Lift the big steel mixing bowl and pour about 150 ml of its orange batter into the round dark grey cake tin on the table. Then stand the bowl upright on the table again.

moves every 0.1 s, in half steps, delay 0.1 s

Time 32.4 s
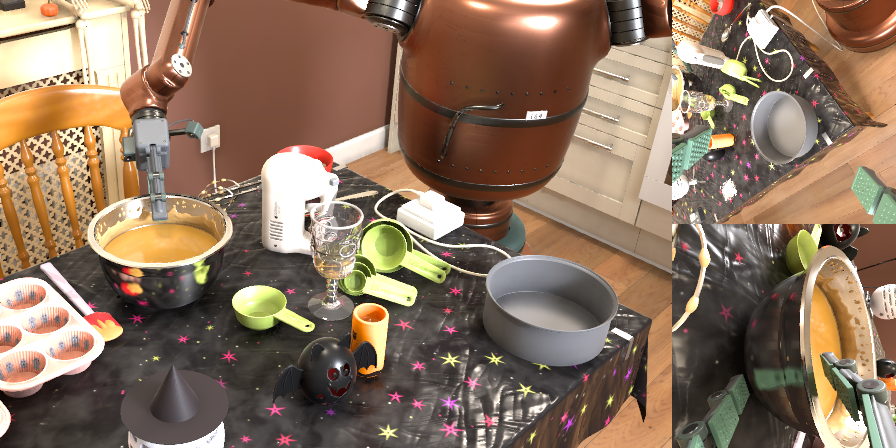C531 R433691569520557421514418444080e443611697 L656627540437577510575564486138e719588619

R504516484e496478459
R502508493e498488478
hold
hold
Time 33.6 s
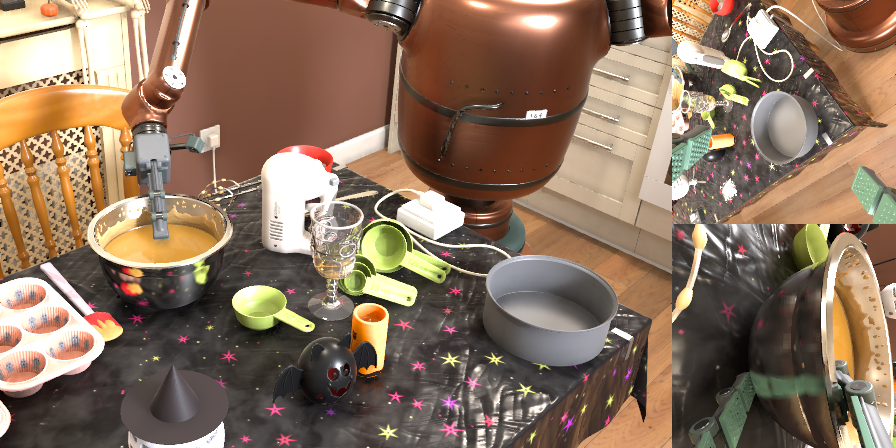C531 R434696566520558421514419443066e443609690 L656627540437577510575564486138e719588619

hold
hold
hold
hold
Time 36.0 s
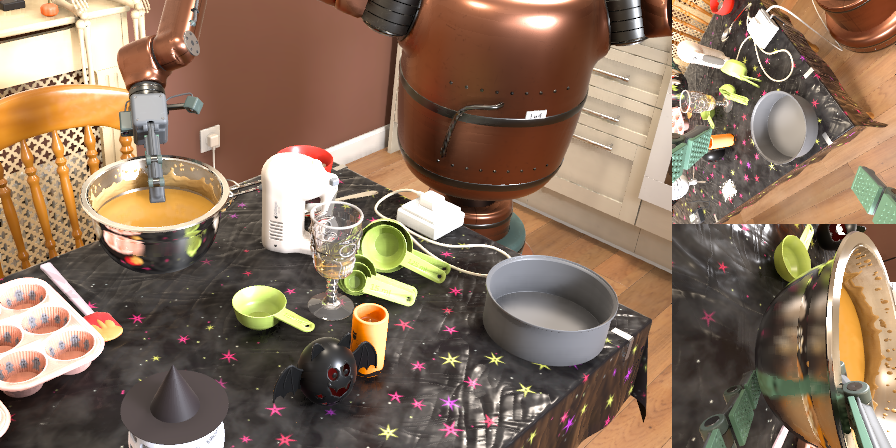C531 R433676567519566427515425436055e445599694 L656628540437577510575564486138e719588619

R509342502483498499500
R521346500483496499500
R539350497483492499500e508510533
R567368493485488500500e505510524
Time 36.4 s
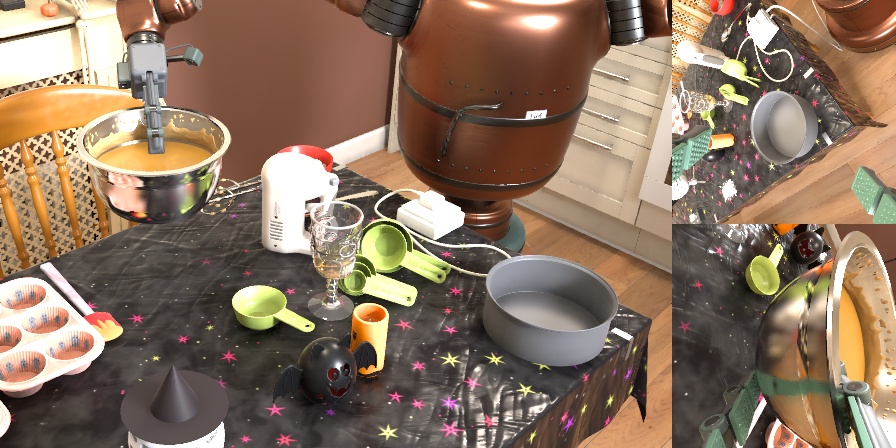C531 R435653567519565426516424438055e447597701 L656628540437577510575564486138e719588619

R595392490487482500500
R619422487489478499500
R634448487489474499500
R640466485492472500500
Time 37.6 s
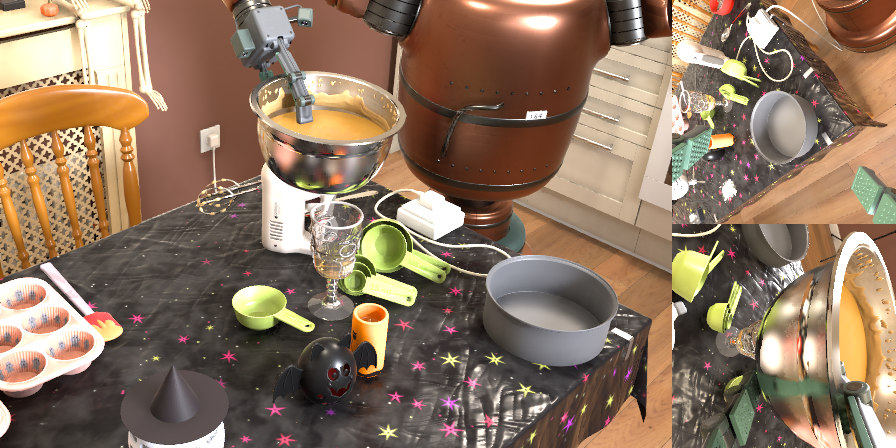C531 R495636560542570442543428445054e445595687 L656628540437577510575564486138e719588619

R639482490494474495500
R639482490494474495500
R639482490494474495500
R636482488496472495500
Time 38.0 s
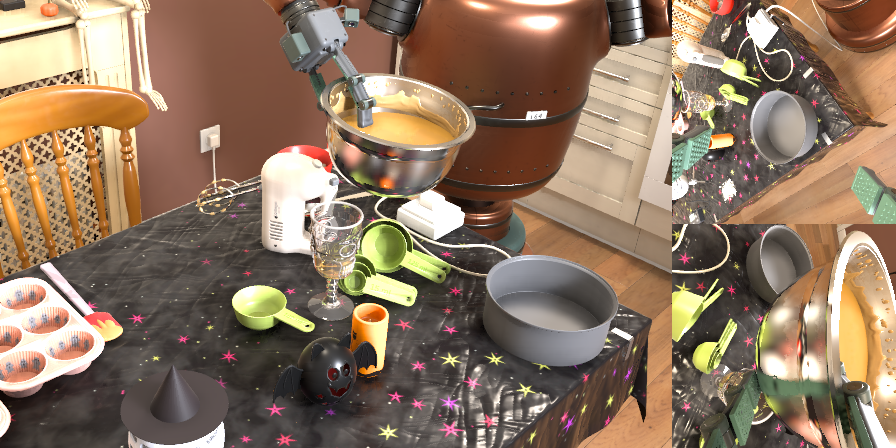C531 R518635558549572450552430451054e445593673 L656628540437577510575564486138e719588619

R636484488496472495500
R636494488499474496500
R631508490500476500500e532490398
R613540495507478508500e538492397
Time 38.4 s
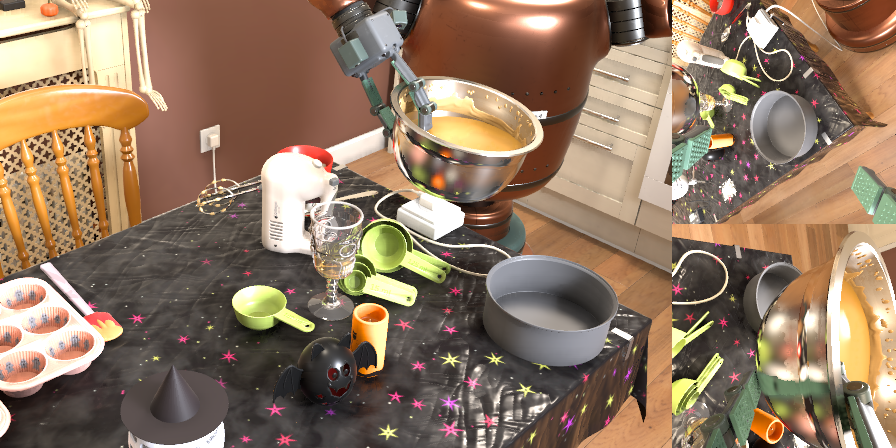C531 R541635556554575461561434457054e449591655 L656628540437577510575564486138e719588619

R589570498510480514500e543494401
R553588503512486519500e538504418
R523592506510494518500e528510441
R502572508506498513500e514512469
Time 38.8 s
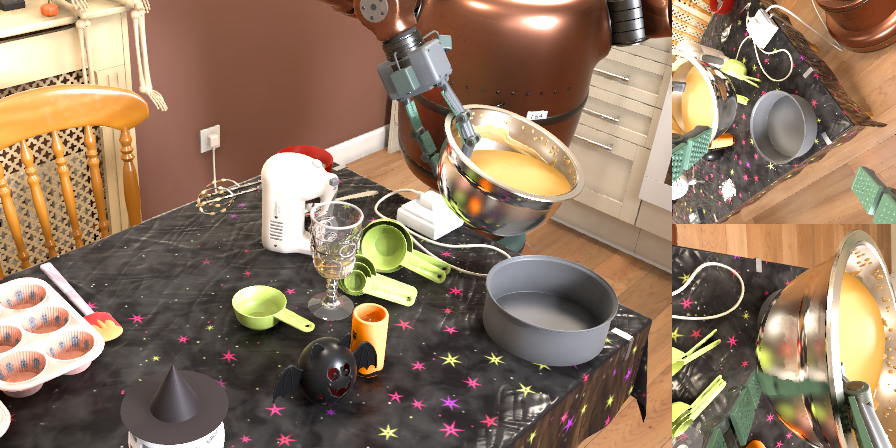C531 R555647555546585475575448458053e458589635 L656628540437577510575564486138e719588619

R496548507502500506500e503510489
R495522506e496510501
R497502503496500493500e491508511
Re486506517
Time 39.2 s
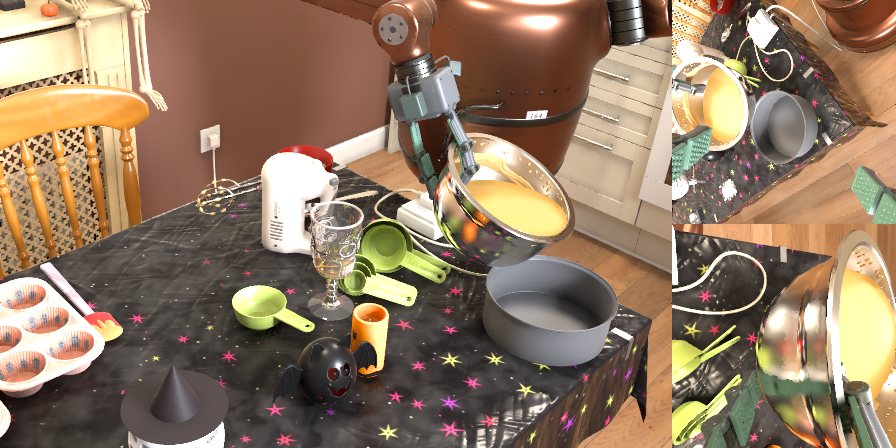C531 R555657555537590479579457456053e462590628 L656628540437577510575564486138e719588619

R497488505492500486500
R499486502489500484500
hold
hold
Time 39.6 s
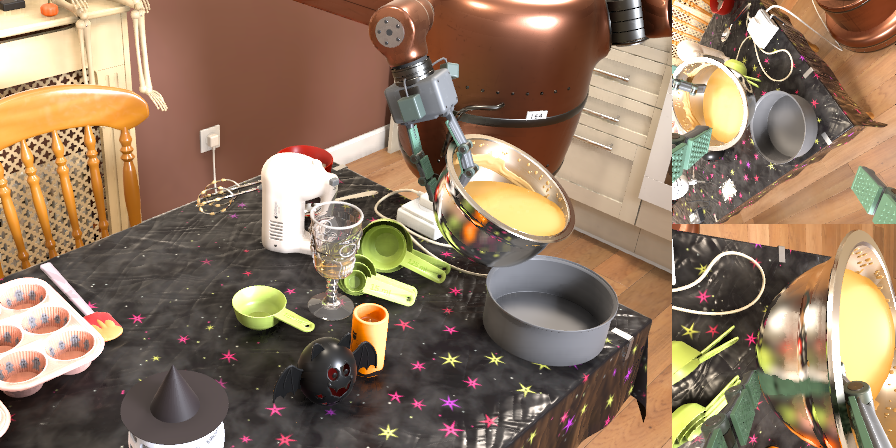C531 R555657556539589478578455457053e461590629 L656628540437577510575564486138e719588619

R499486502492500488500
hold
R499488502
hold
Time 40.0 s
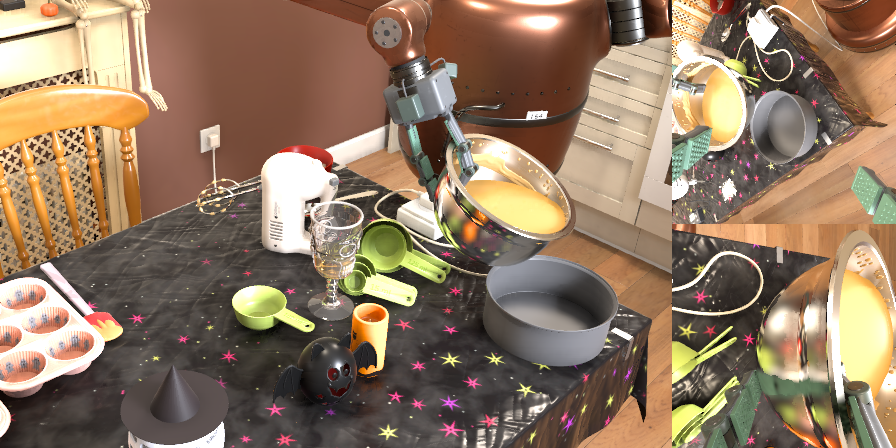C531 R555657556540588477578453457053e460591629 L656628540437577510575564486138e719588619

R501488504495500489500
hold
hold
R499486502493500490500
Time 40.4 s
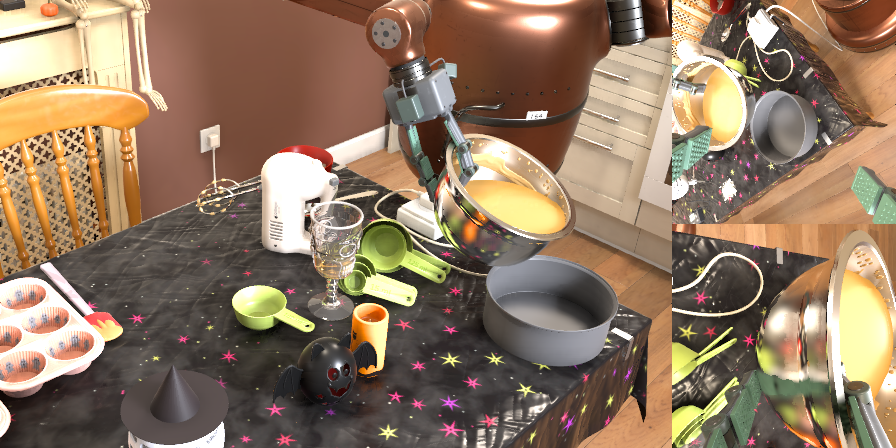C531 R555658556541588477577453457053e460591629 L656628540437577510575564486138e719588619

R501486502493500492500
R500482500497500497500
R502478501501500504500
R504476499504500505500
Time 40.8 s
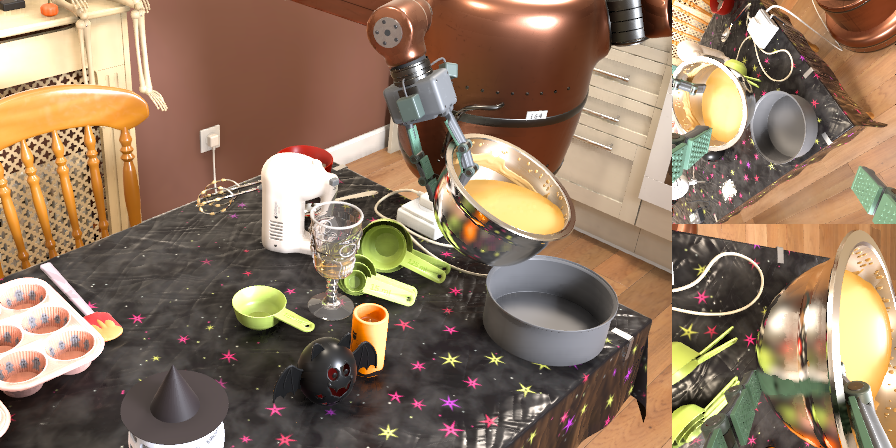C531 R555657556539589478578455457053e461591629 L656628540437577510575564486138e719588619

R506476500502500506500
R506478500501500504500e532480474
R504478501501500504500e530480476
R502478501501500502500e529484479
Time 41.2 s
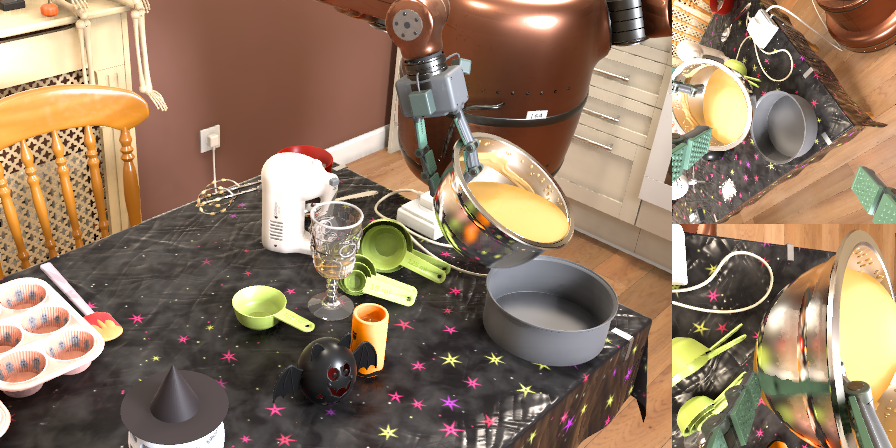C531 R556656555530594483582466454053e466588624 L656628540437577510575564486138e719588619

R502480501498500499500e518494484
R500482500497500497500
R500480500496502495500
R501480502496500495500
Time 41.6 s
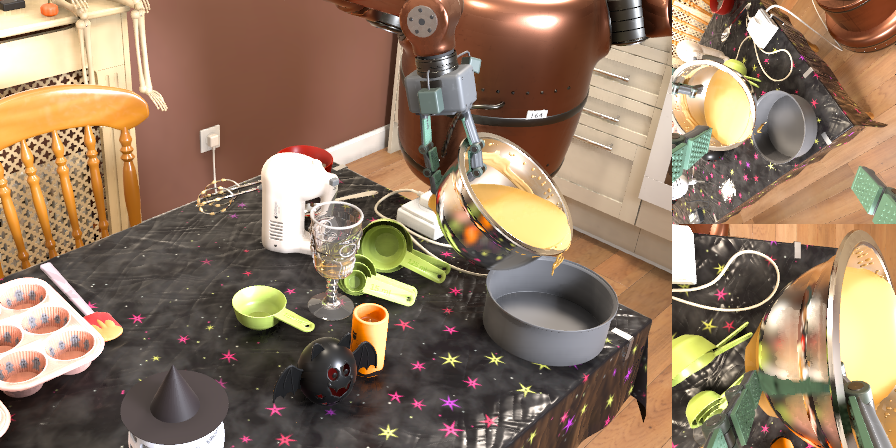C531 R556655555524596487584472453052e470585620 L656628540437577510575564486138e719588619

hold
R501486502494500493500
hold
hold
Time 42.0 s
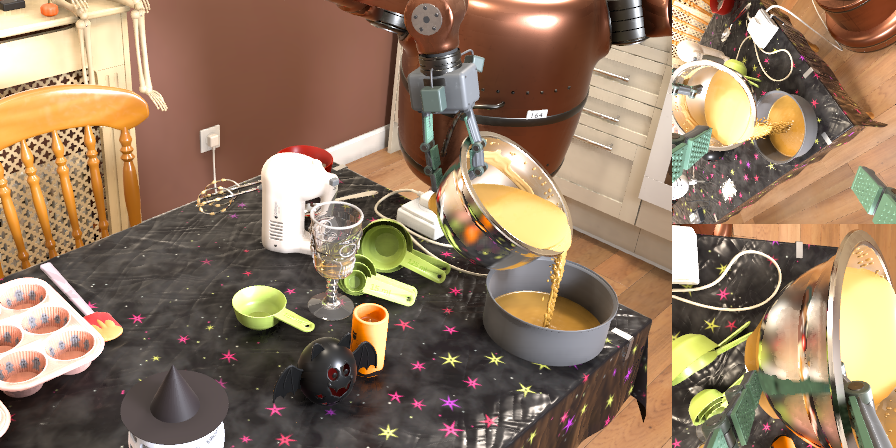C531 R556654554523597487584474453052e471585619 L656628540437577510575564486138e719587619

R501486504
hold
hold
hold
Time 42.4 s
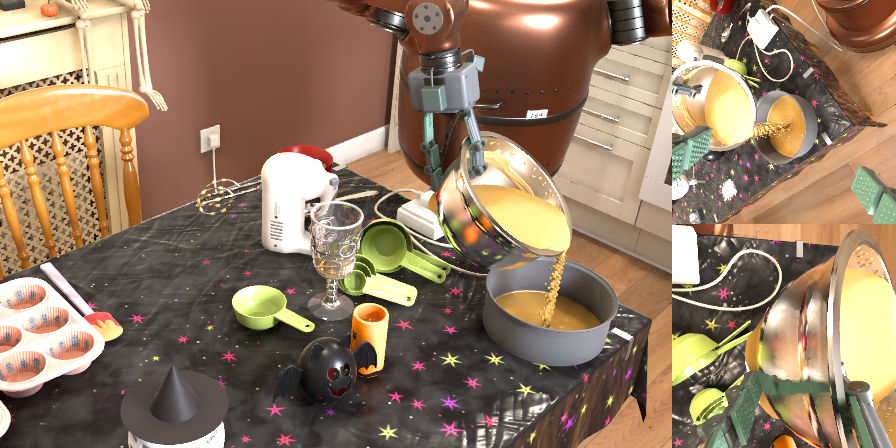C531 R556654555522597487584474453052e471585619 L656628540437577510575564486138e719587619

hold
hold
hold
hold
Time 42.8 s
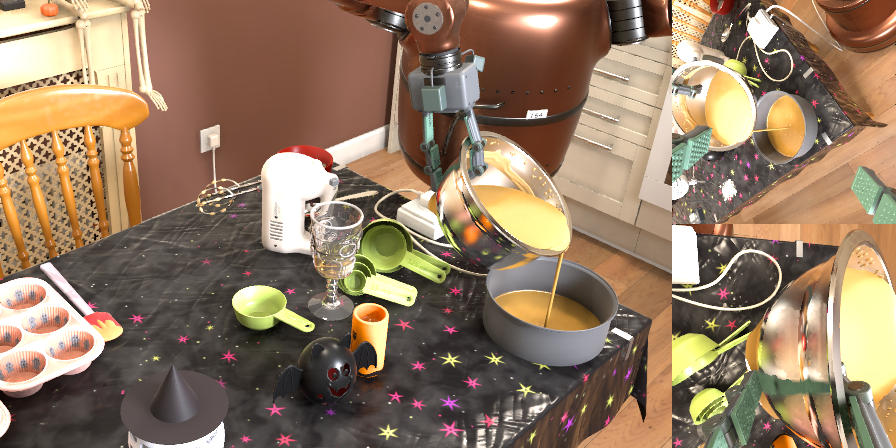C531 R556654555522597487584474453052e471585619 L656628540437577510575564486138e719587619

hold
R501486502495500491500
hold
hold
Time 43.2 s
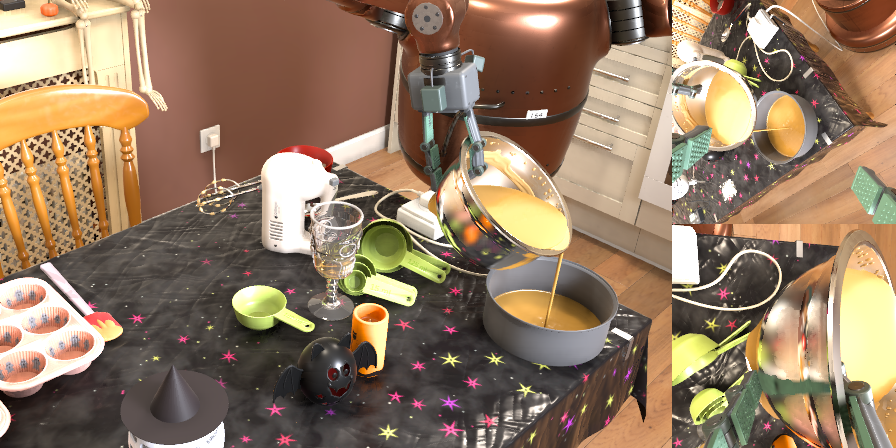C531 R556654555522597488584474453052e471585619 L656628540437577510575564486138e719587619

R501486502
hold
hold
hold
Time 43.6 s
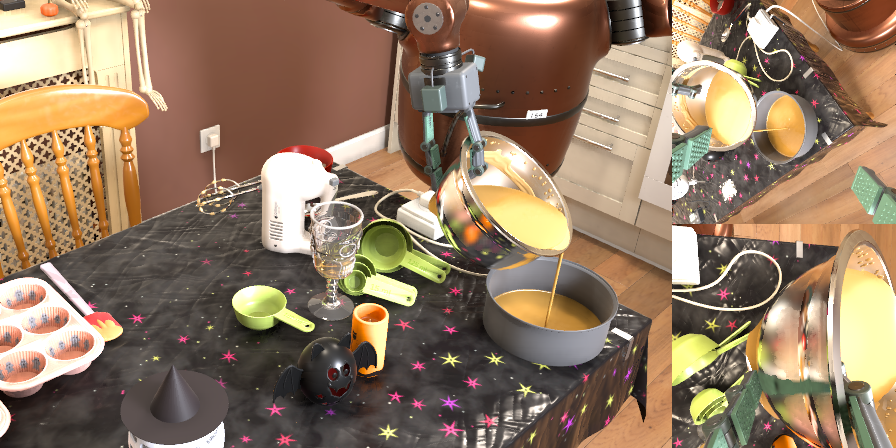C531 R556654555522597488584475453052e471585619 L656628540437577510575564486138e719587619

hold
hold
hold
hold
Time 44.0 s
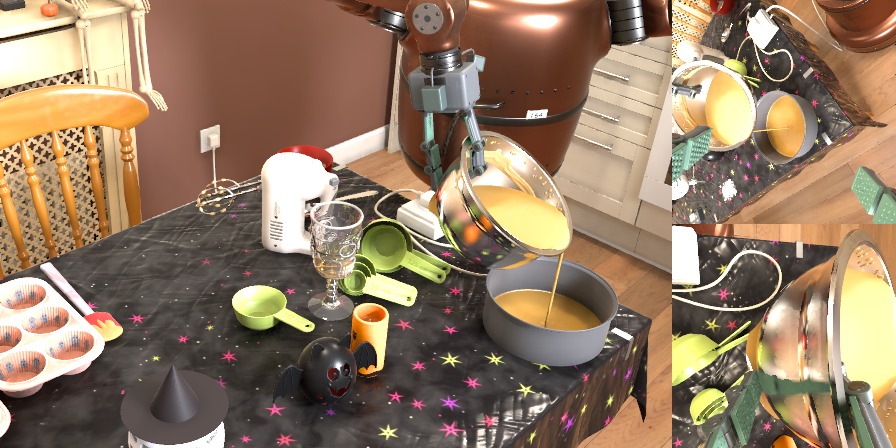C531 R556654555522597488584474453052e471585619 L656628540437577510575564486138e719587619

hold
hold
hold
hold
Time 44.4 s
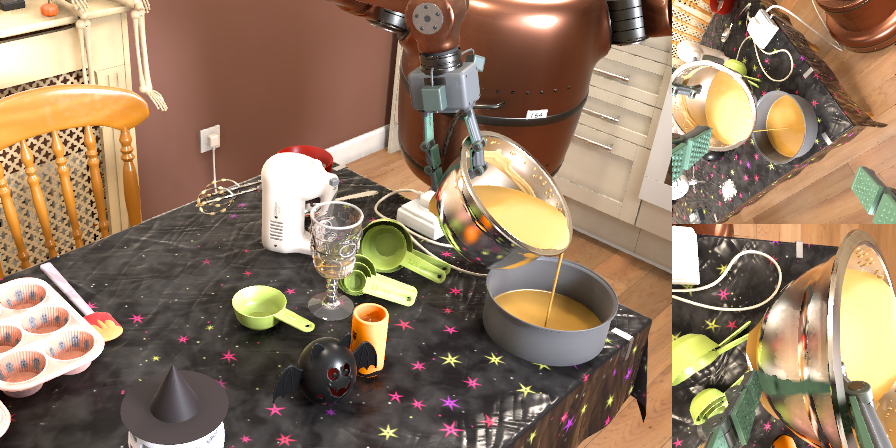C531 R556654555522597488584474453052e471585619 L656628540437577510575564486138e719587619

hold
hold
hold
hold
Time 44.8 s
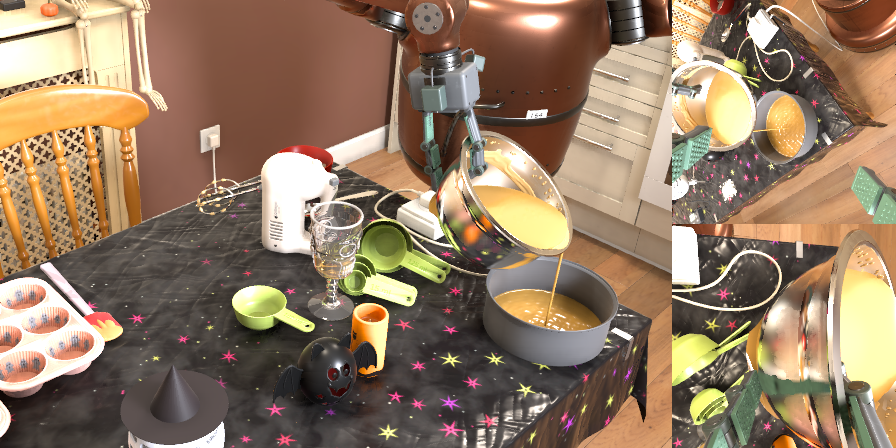C531 R556654555522597488584474453052e471585619 L656628540437577510575564486138e719587619

hold
R499490502492500488500
R497494505489500484500
R495498506487500479500
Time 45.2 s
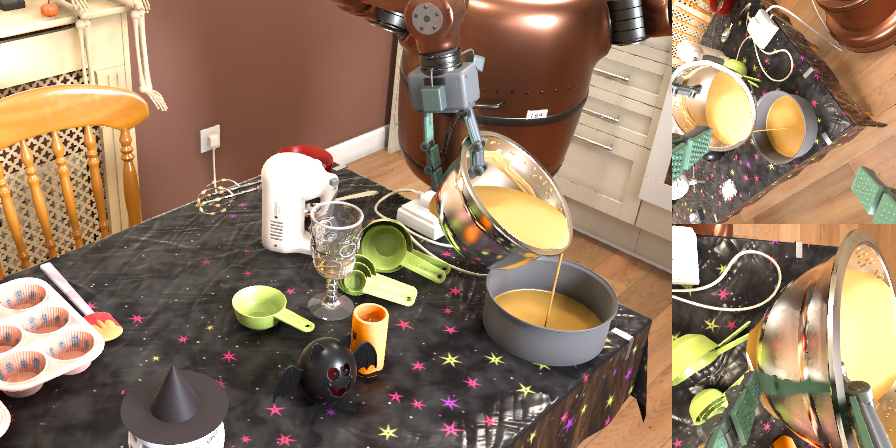C531 R556654554523596487584473453052e471585619 L656628540437577510575564486138e719587619

R493502506487500477500
R493504506486500475500
R493504506487500477500
R493500506487500477500
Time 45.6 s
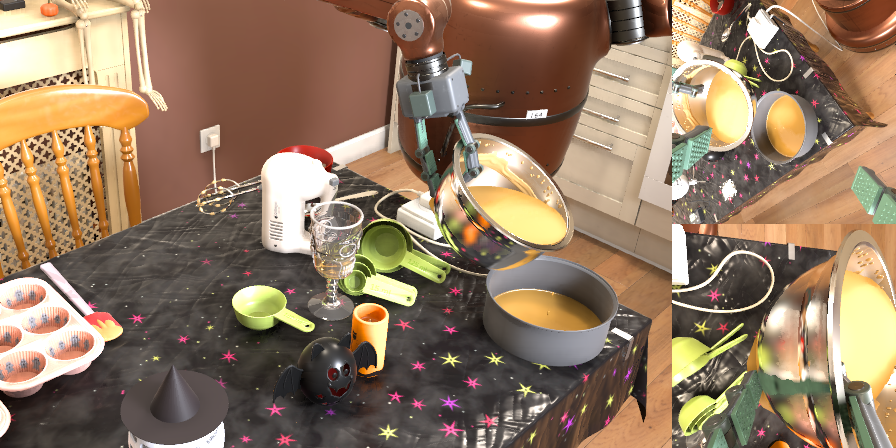C531 R555656555531593482581464454052e466587623 L656628540437577510575564486138e719587619

R495498506487500479500
hold
R499494504
hold
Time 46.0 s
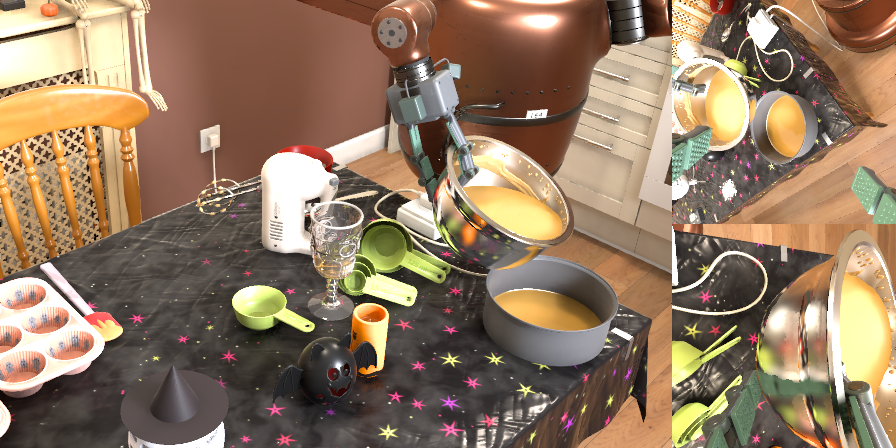C531 R555658555537590479579457455052e462590627 L656628540437577510575564486138e719587619

hold
hold
hold
hold
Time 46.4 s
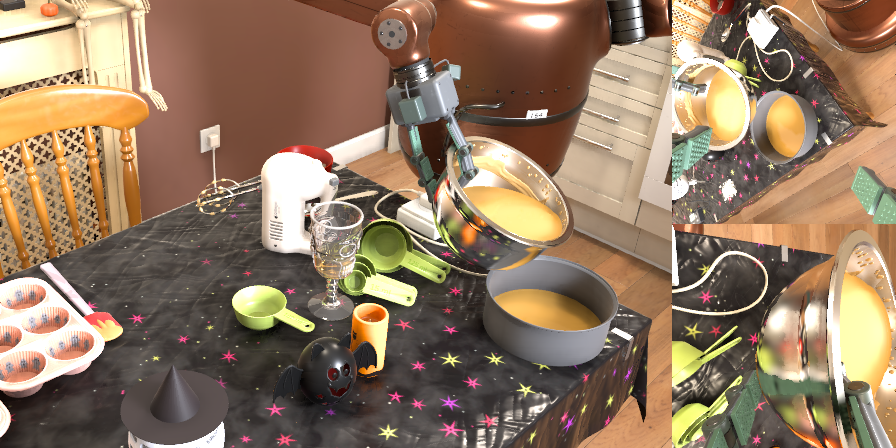C531 R555658556537590479579457455052e462590627 L656628540437577510575564486138e719587619

hold
R499486504
hold
hold
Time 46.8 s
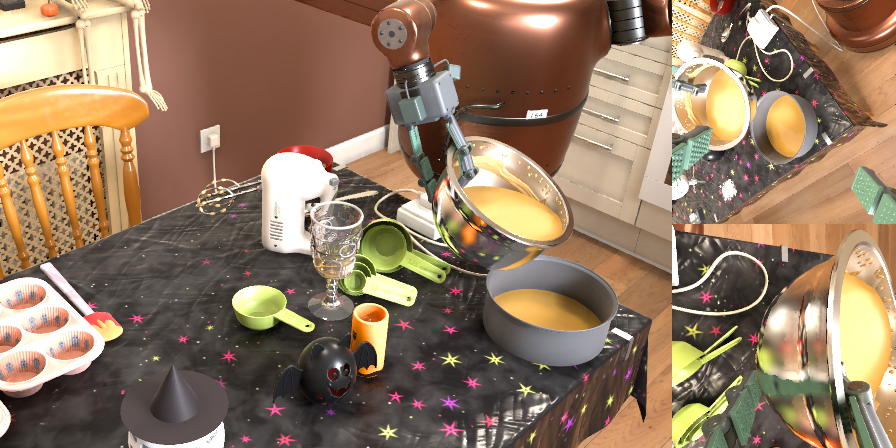C531 R555658556537590479579457455052e462590627 L656628540437577510575564486138e719587619

hold
R501488502
hold
hold
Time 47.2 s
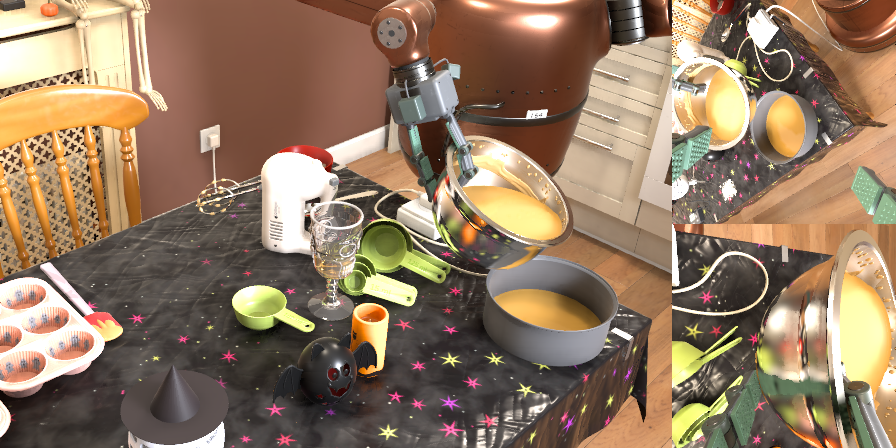C531 R555658556537590479579457455052e462590628 L656628540437577510575564486138e719587619

R501474502492500488500
R502458501489500484500
R502428499484500475500
R496404499479502466500
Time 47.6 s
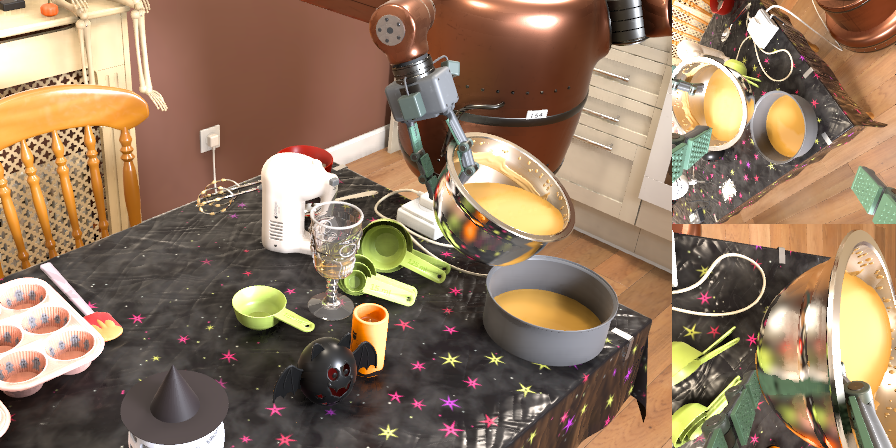C531 R555656555539589478578455456052e461590628 L656628540437577510575564486138e719587619

R473386502476506461500
R447382503473512460500
R411404508476520468500
R384434512480524475500
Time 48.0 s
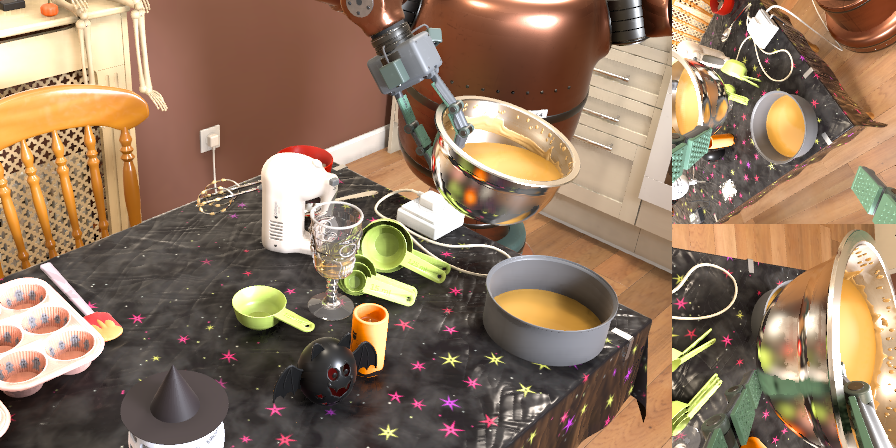C531 R550640555553579468567438459052e455589640 L656628540437577510575564486138e719587619

R367466515486528481500
R362484519489526484500
R360490519490528488500
R360494519488526489500
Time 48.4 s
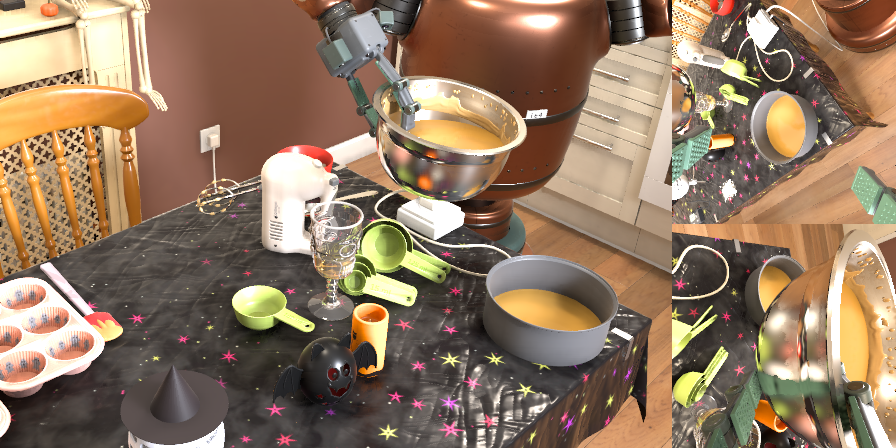C531 R529635557553573456556431454052e447591660 L656628540437577510575564486138e719588619

R360494519489528491500e491516603
R360496519488526489500e496518597
R360494519489528491500e500518590
R362496519488528489500e504516584
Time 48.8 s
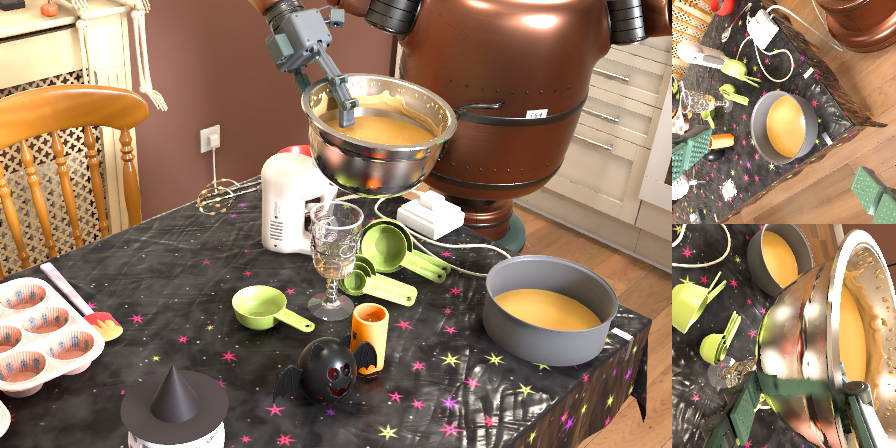C531 R506636559547571447547429447053e445593677 L656628540437577510575564486138e719587619

R360496521489528491500e507514577
R360494521487528491500e508514569
R360492521485528492500e509512564
R360494521485528492500e509512558
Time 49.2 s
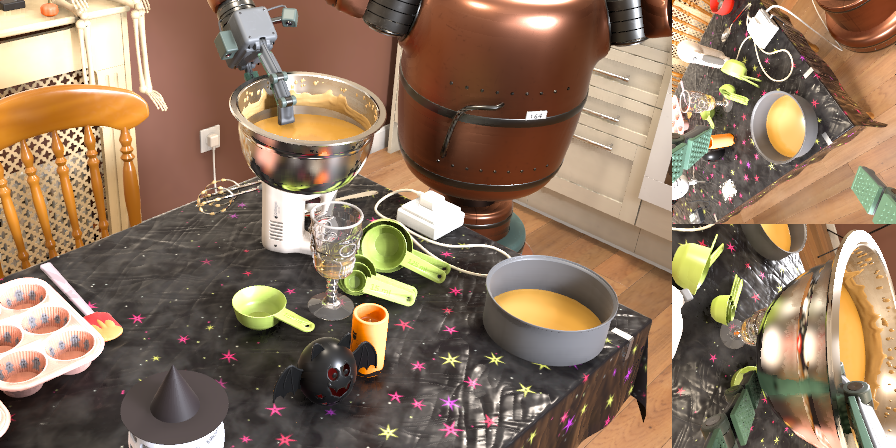C531 R483637561540569439537427442053e445595690 L656628540437577510575564486138e719588619

R362494521487526491500e509510550
R362494519488528493500e508508541
R364500520488528493500e507510538
R364508520486528494500e506512534
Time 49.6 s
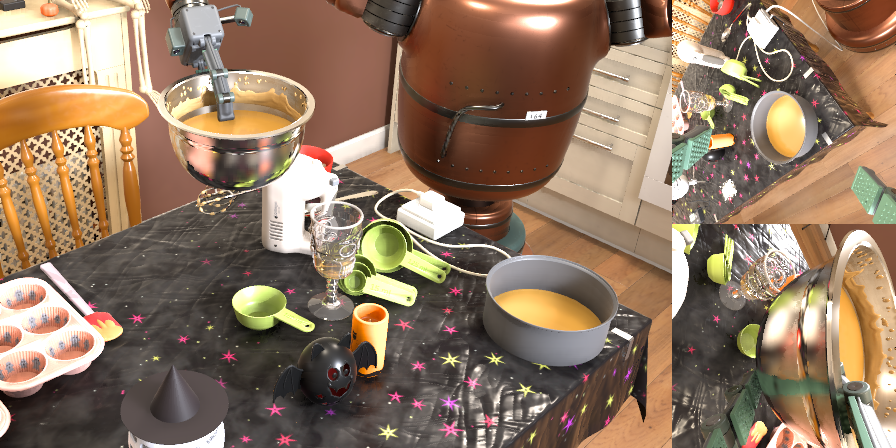C531 R459638564532567433526426438053e446596697 L656628540437577510575564486138e719588619

R375530521486524494500e504512526
R391556518486522496500e501512518
R421586513489516497500e498510509
R451608511489512497500e495512497
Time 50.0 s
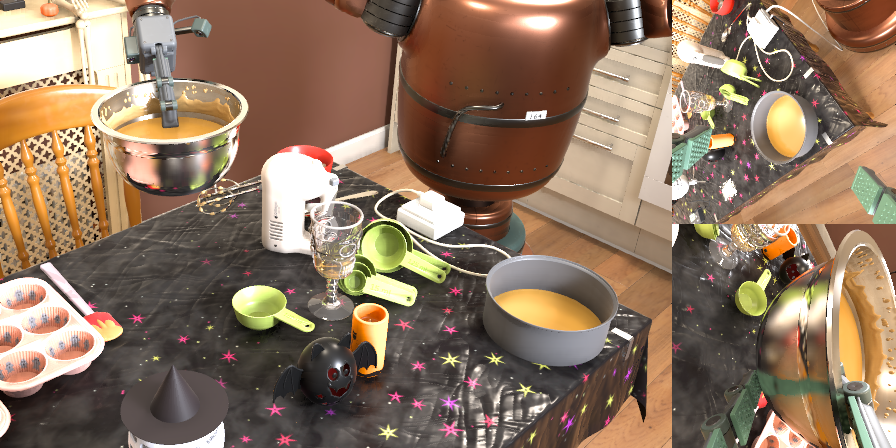C531 R439645566524564427515423438053e447597701 L656628540437577510575564486138e719588619

R477622507e495510489
R493628506491502498500e492514480
R502630506e489516470
R505626503e487518464
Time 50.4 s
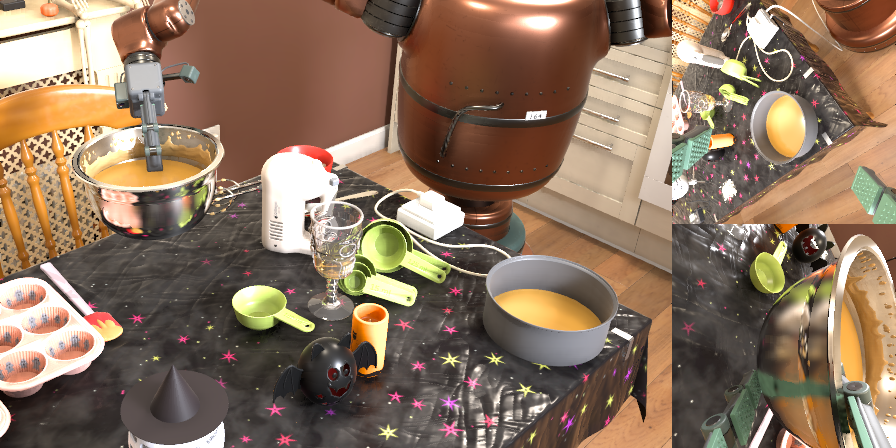C531 R433667567521563425512422438053e446598698 L656628540437577510575564486138e719588619

R507616504e487522462
R507600504e489522464
R507572504e493520475
R507548504e495516485
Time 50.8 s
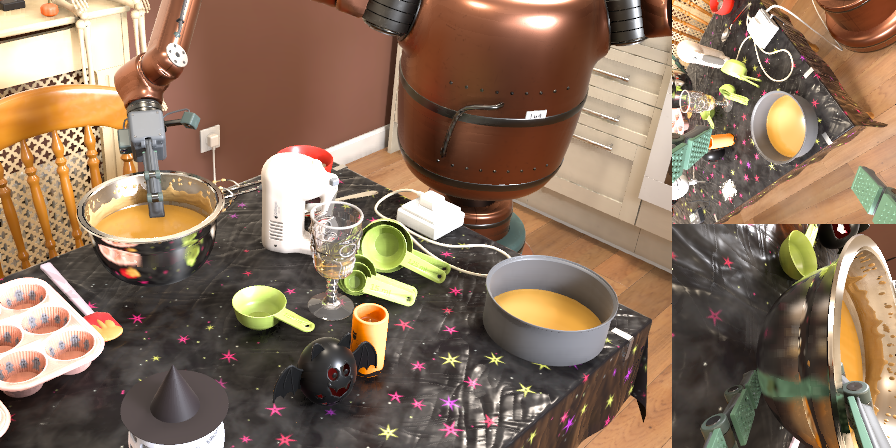C531 R433688567521563425512423438053e444600690 L656628540437577510575564486138e719588619

R507526504e497516497
R506516505e497518505
R506510505e498516509
R504504505e499514511
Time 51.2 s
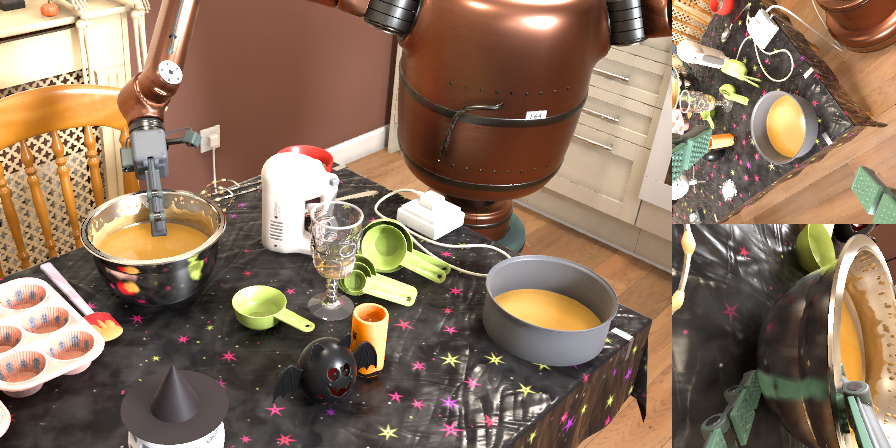C531 R434696566521564426512423437053e443601685 L656628540437577510575564486138e719588619

R504496505e499516519
Re500514521
Re500512521
Re501508516
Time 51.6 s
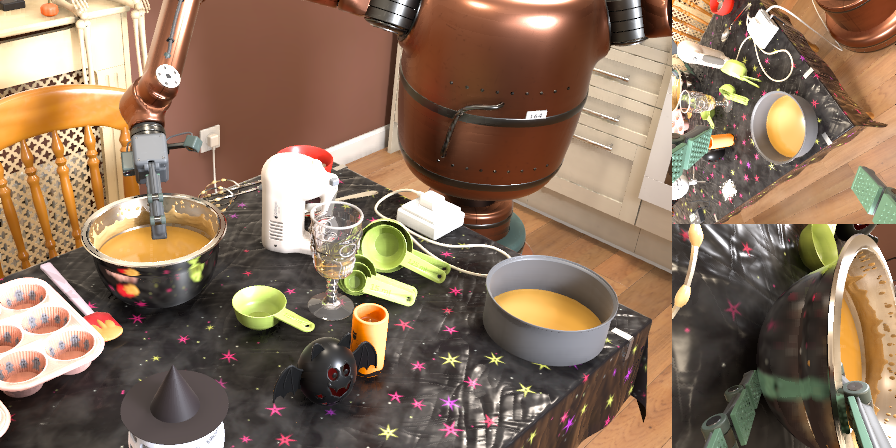C531 R433697566521563425513422438052e443602684 L656628540437577510575564486138e719588619

Re501508516
Re500508515
Re501508516
Re501508516
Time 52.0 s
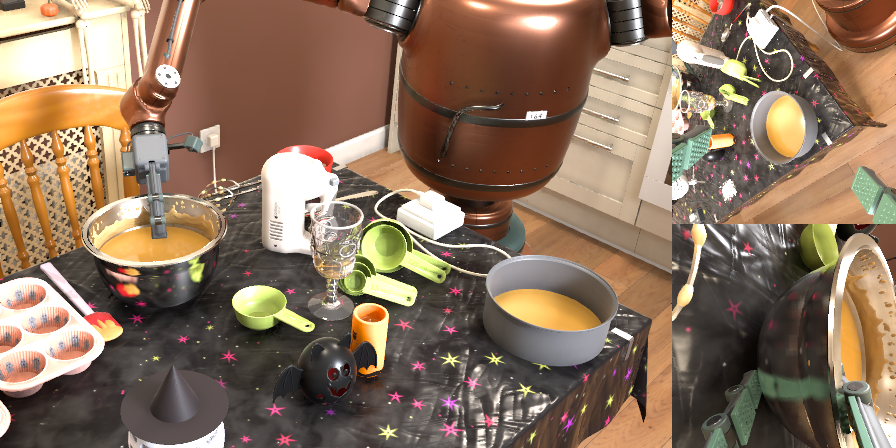C531 R433697566520563425513422439052e443602684 L656628540437577510575564486138e719588619

Re501508516
Re499512519
Re499512519
Re499512519
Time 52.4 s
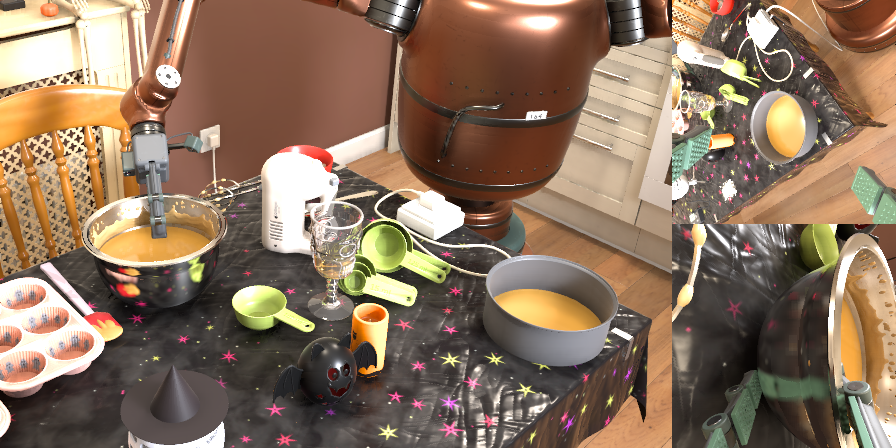C531 R433697567520563425513422439052e443602684 L656628540437577510575564486138e719588619

Re501508516
Re500508515
Re500508515
Re500508515
